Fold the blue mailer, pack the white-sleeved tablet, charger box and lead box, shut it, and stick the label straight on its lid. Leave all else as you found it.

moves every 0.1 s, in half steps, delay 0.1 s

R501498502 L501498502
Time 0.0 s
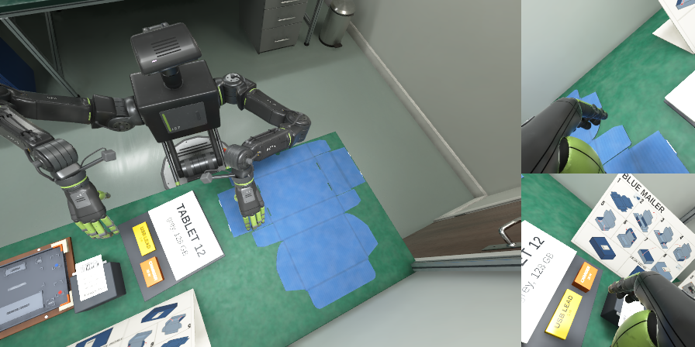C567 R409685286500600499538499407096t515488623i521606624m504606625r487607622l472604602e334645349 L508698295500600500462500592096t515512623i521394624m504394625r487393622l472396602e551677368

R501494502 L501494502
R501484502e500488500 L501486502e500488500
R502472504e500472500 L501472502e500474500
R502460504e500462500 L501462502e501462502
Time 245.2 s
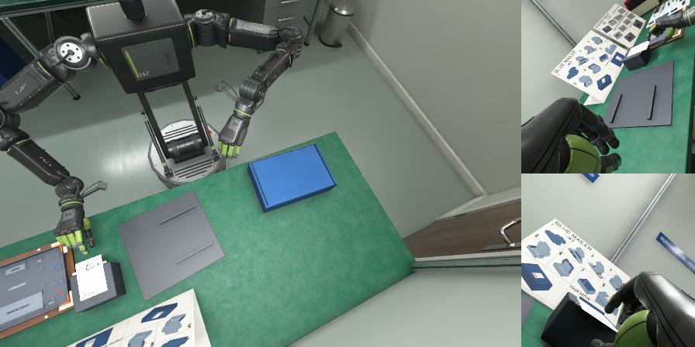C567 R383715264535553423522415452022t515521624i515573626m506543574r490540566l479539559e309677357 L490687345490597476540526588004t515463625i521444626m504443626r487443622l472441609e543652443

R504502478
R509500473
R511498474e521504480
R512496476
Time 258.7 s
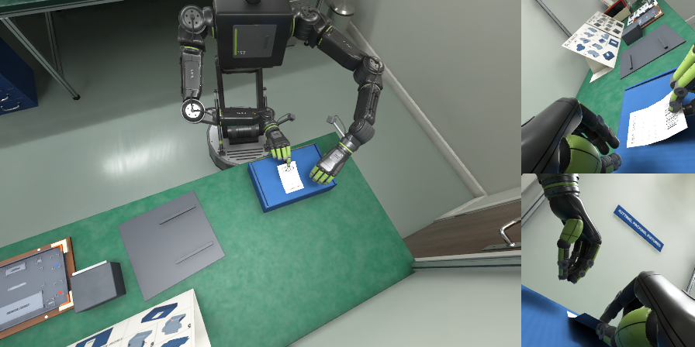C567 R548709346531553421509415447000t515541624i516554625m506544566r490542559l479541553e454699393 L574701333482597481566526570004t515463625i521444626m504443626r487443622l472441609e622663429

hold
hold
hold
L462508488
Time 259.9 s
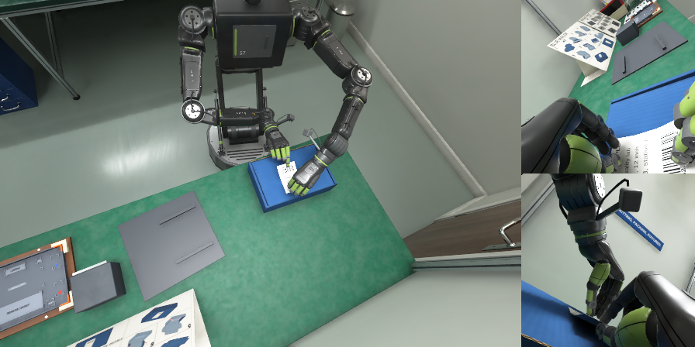C567 R548710346531553421510416447000t516541624i516554625m506544566r490542559l479541553e454700394 L555712324482597481566526570004t515462624i521444626m504443626r487443622l472441609e610666418

Lt500501500
hold
Lt500502500
hold
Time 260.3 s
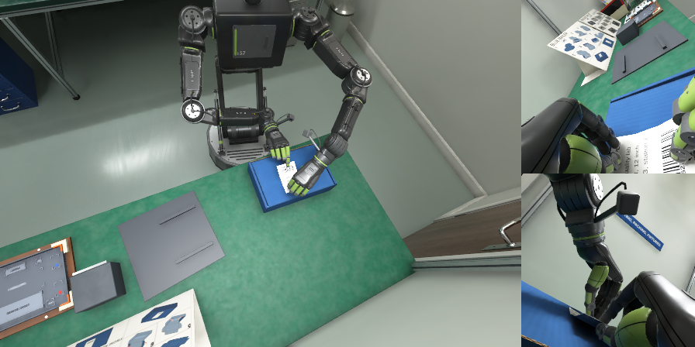C567 R548710346531553421509415447000t516541624i516554625m506544566r490542559l479541553e454700394 L555713324482596481566526570003t515462624i521444626m504443626r487443622l472441609e610667418

L497506504
Lt500502501
L497508504
Lt500503501
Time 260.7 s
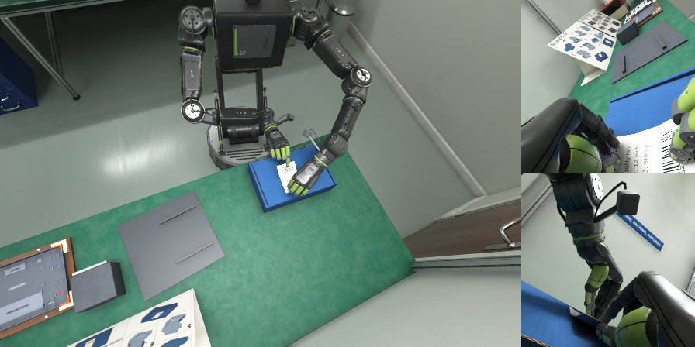C567 R548710346531553421510416447000t516541624i516554625m506544566r490542559l479541553e454700394 L555713324482596481566526570003t515462624i521444626m504443626r487443622l472441609e610667418

Lt500503501
L496510502
Lt500504501
hold
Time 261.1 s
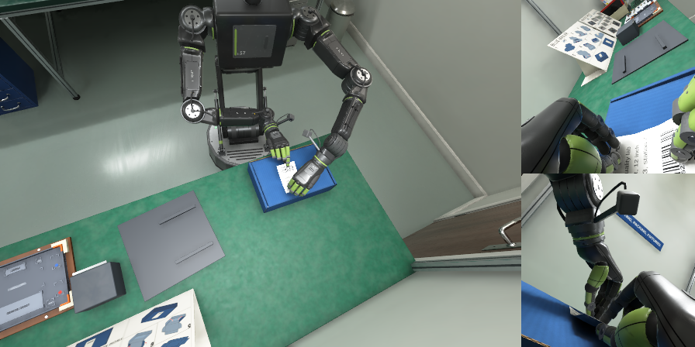C567 R548710346531553421509416447000t516541624i516554625m506544566r490542559l479541553e454700394 L555713324482596481566527570003t515462624i521444626m504443626r487443622l472441609e610667418

hold
R498496501t500502500i500498500 Lt500504502
Rt499500500i500500501
R498494501t500498500i500502500 Lt500505502
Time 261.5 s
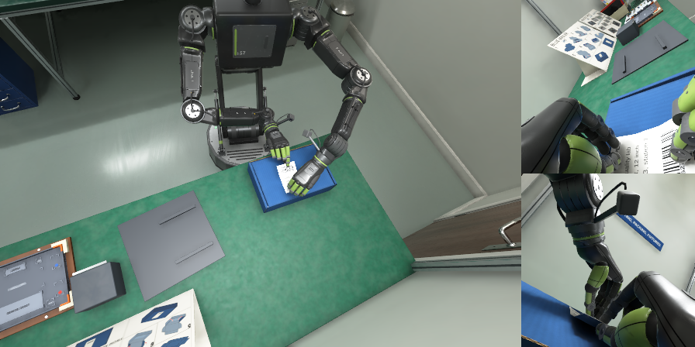C567 R548710346531553421510415447000t515541624i516554625m506544566r490542559l479541553e454700394 L555712324482596481566527570003t515462624i521444626m504443626r487443622l472441609e610667418

R498494501t500496500i499504500
R498494501t500492500i499507499m500500502r500500502l500500502 L497510504
Rt500491500i499506500m500501503l500500503 L497510504
R497494504t500492500m500501504l500500503
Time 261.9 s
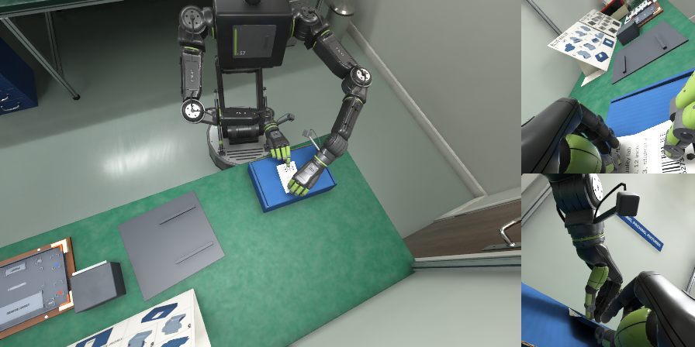C567 R548709346531553421510416447001t515535624i516558625m506544567r490542560l478540554e454700393 L555712324482596481566527570003t515462625i521444626m504443626r487443622l472441609e610667418

R497492504t500494500i500502501m500501503r500500502 Lt499506501
R496492509m500500502l500500502
R492492515i500501500m500500502r500500502 L497508504
R492490520m500500502r500500502
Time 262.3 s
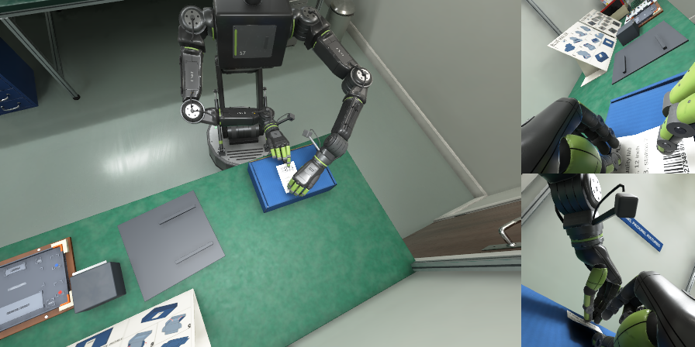C567 R548708346530553421509415447009t516529625i516562626m506545571r490542562l478540557e454700393 L555712324482596481566527570004t515463625i521444626m504443626r487443622l472441609e610667418

R492490520t499501500l500500501
R493492513t500503500m500500502r500500502 Lt500506501
R488492513m500499501l500499501
R464486523m500499501r500499501e470492498 L499510503
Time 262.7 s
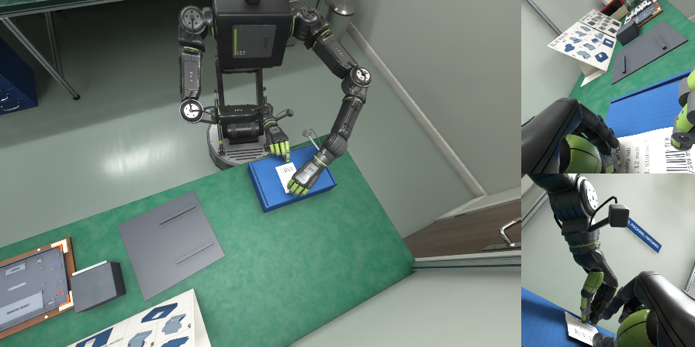C567 R547707350531553421509416447009t515530624i516562625m506545573r490542564l478540558e453700394 L555712324482596481566527570004t515463624i521444626m504443626r487443622l472441609e610667418

R438478529t500501500m500499501r500499501e445488499 Lt500506501
R419472512l501499501e421482500
R406472492r500499501e407476502
R401470481e399468509
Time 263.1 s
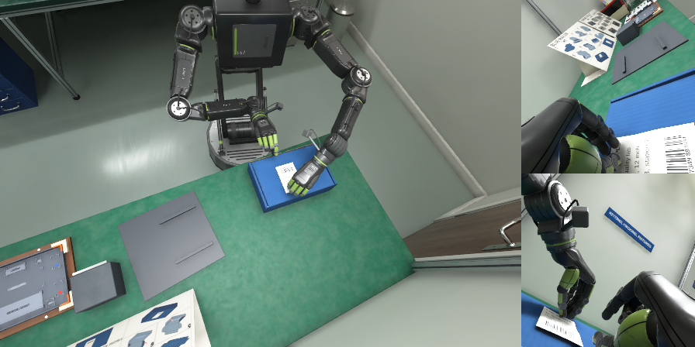C567 R532702354531553421510415447007t515531624i516562625m506543574r490541565l478539559e441698393 L555712324482596481566527570004t515463624i521444626m504443626r487443622l472441609e610667418

R408470482e404468515 L499510503
R443482489e443478511
hold
R500498500
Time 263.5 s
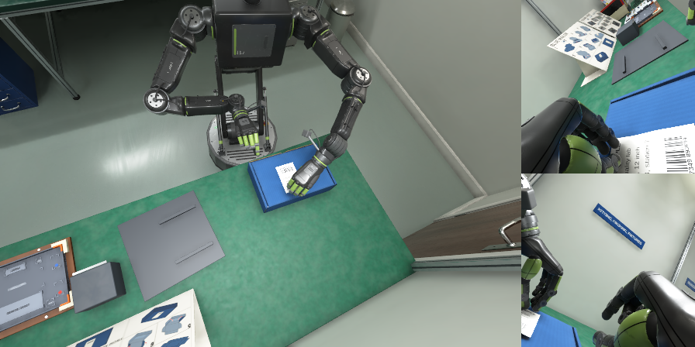C567 R517697350531553421509415448007t515531624i516562625m506543574r490540566l479539560e423692396 L554712324482596481566527570005t514463624i521444626m504443626r487443622l472441609e610667418

hold
hold
Lt500505502
hold
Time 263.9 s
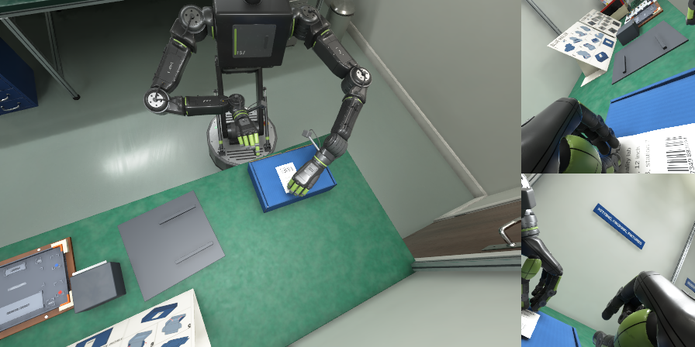C567 R517697350531553421510415448007t515531624i516562625m506543574r490540566l479539560e423691396 L555712324482596481566527570005t515463624i521444626m504443626r487443622l472441609e610667418

R501500502
hold
hold
hold
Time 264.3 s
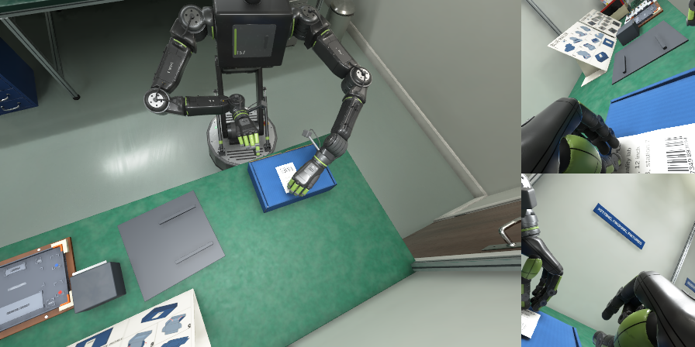C567 R517698350531553421510415448007t515531624i516562625m506543574r490540566l479539560e423692396 L555712324482596481566527570004t515463624i521444626m504443626r487443622l472441609e610667418

L497510508
L494510519
L489510528
L489510532
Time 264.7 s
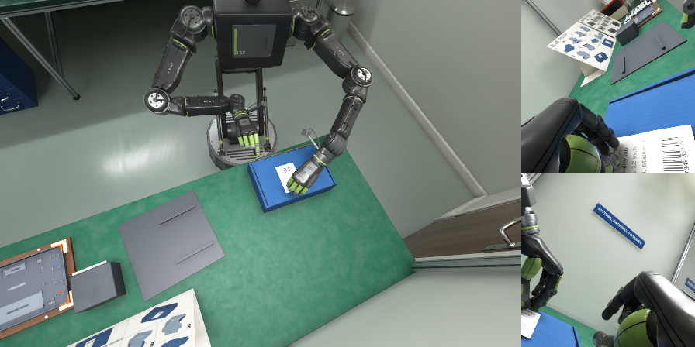C567 R517698350531553421510415447007t515531624i516562625m506543574r490540566l479539560e423692396 L554713326482596480566527570003t513461624i521444626m504443626r487443622l472441609e611667418

L489510532t503507502
L489510530t504508502
L490510530t504509502
L489510530t505509502
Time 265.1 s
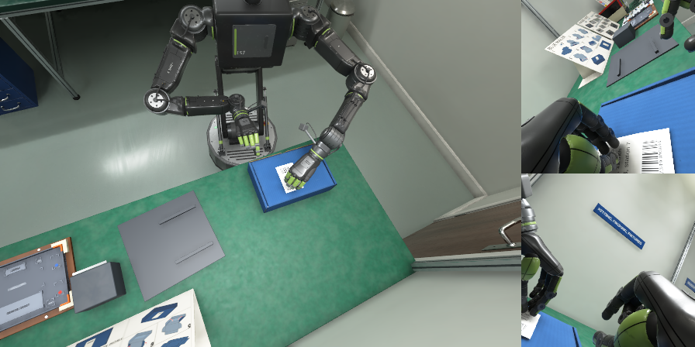C567 R517698350531553421509415448007t515531624i516562625m506543574r490540566l479539560e423692396 L552713331482596480566527570002t513460624i521444626m504443626r487443622l472441609e614666421

L489510530t505510503
L490510530t505510502
L489510530
L489510532t504510502
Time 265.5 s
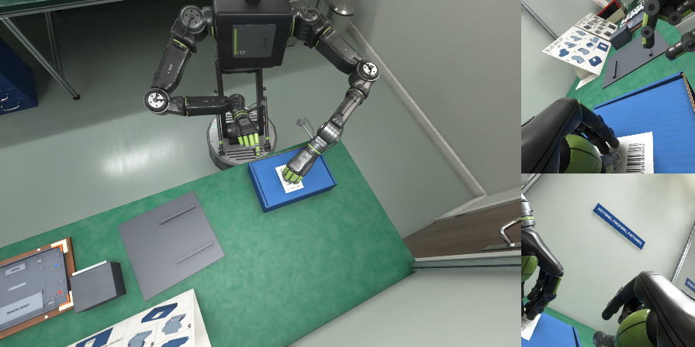C567 R517698350531553421510415448007t515531624i516562625m506543574r490540566l479539560e423692396 L550713337482596480566527570003t515462624i521444626m504443626r487443622l472441609e617665424

L491510531
L490510530
L492510524
L495510516t502510503
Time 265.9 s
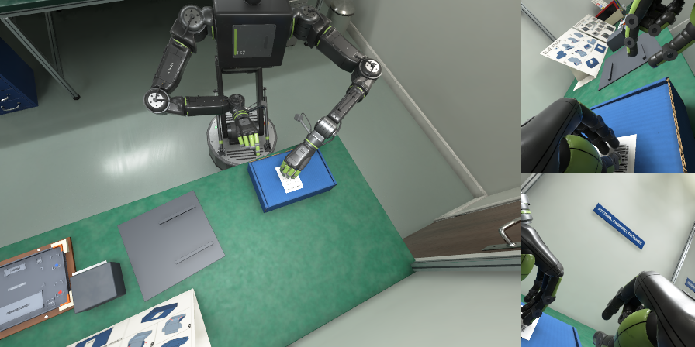C567 R517698350531553421510415448007t515531624i516562625m506543574r490540566l479539560e423692396 L548713342482596480566527570004t516462624i521444626m504443626r487443622l472441609e619664426

hold
L498510505t501510503
hold
hold
R496496502t500488500i500513500 L504474512t501522501i500489499m500489499r500491499l499489500
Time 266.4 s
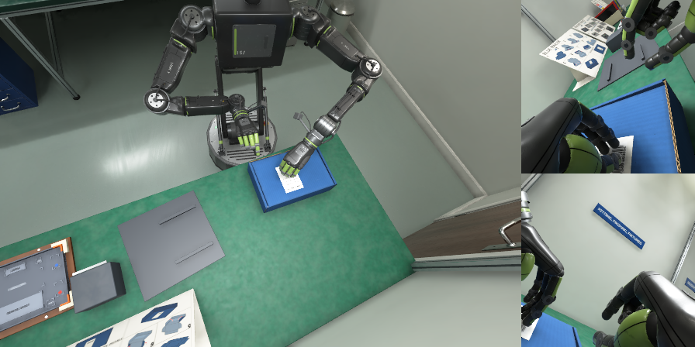C567 R517698350531553421509415448007t515531624i516562625m506543574r490540566l479539560e423692396 L547713343482596480566527570004t516463625i521444626m504443626r487443622l472441609e619664426

R492494502t500482500i500518500 L513442520t502538499i500479500m500480500r500478500l500483501
R488492504 L531434534t500526498i500480500l500483500
R488492504 L547454552t498507498i500485500m500486500r500486500l500487499
R488494504 L559466562t498494499r500494500l500492499e547482566
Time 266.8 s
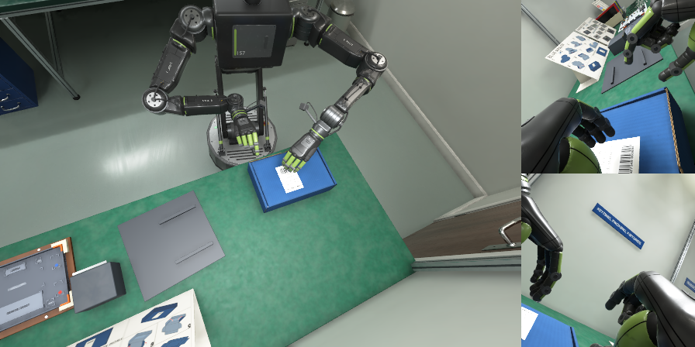C567 R515697350531553421509415447031t515515624i516579625m506543574r490540566l479539560e422691396 L552703348482596481566526570055t517495625i521424626m504425626r487423622l472424610e623660431

R490494503 L562470565
R489494501 L562472565r500499500
R487494502 L560472566
R487494502 L561472568
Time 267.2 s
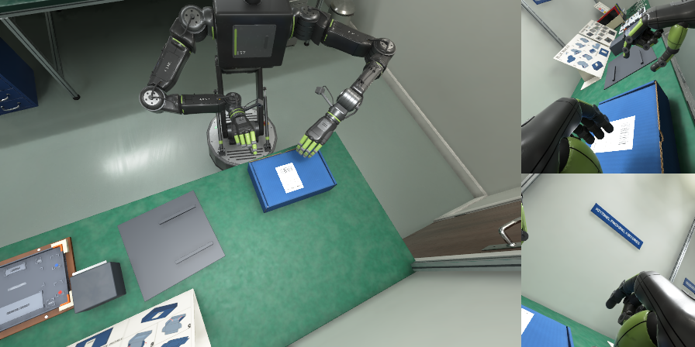C567 R513696351531553421510415448034t515513624i516580625m506543574r490540566l479539560e419690397 L566697362482596480566527570053t515487624i521419626m504420625r487419622l472418609e633657447

R490494503 L557474563
L533484539
R496498502 L511494512
hold
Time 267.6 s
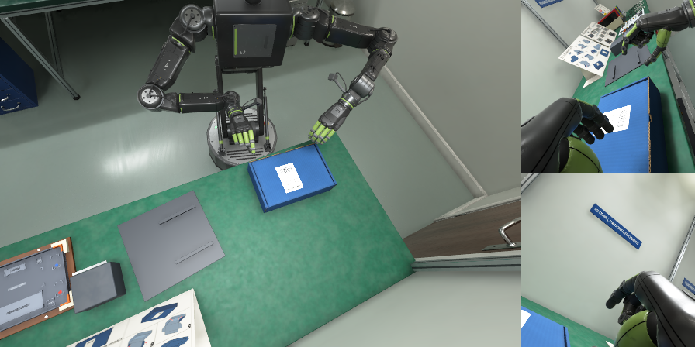C567 R512695351531553421510415448034t515513624i516580625m506543574r490540566l479539560e418690397 L576692373482596480566527570053t515487624i521419626m504420625r487419622l472418609e638657463

L497498499
hold
hold
hold
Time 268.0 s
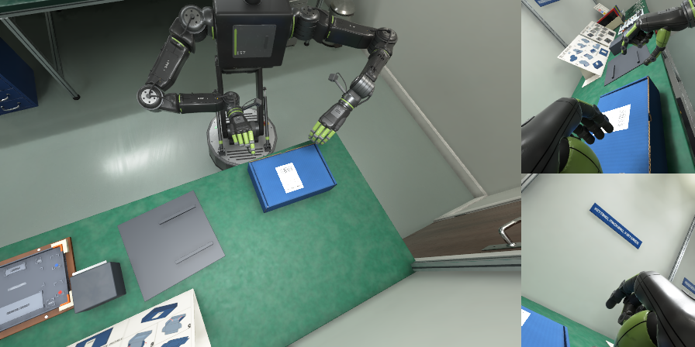C567 R512695351531553421510415448034t515513624i516580625m506543574r490540566l479539560e417690397 L576693373482596481566526570053t515487624i521419626m504420625r487419622l472418609e638657463

hold
hold
hold
hold
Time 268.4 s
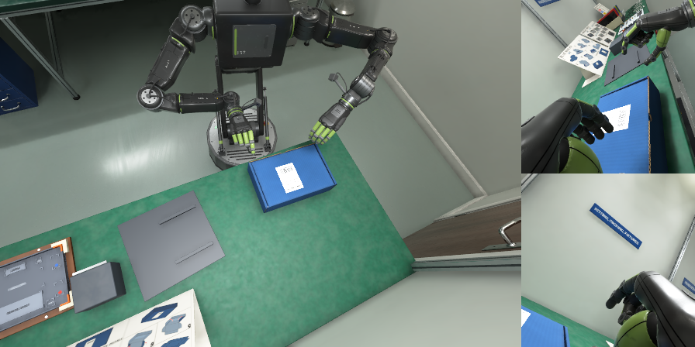C567 R512695351531553421510415448034t515513624i516580625m506543574r490540566l479539560e417690397 L576693373482596481566526570053t515487624i521419626m504420625r487419622l472418609e638657463

hold
hold
hold
hold
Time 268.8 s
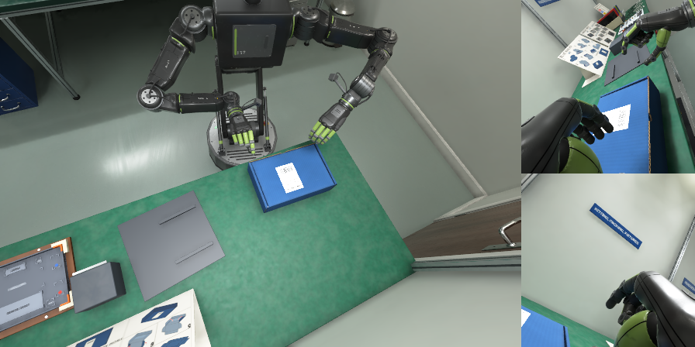C567 R512695351531553421510415448034t515513624i516580625m506543574r490540566l479539560e417690397 L576693373482596481566526570053t515487624i521419626m504420625r487419622l472418609e638657463

done
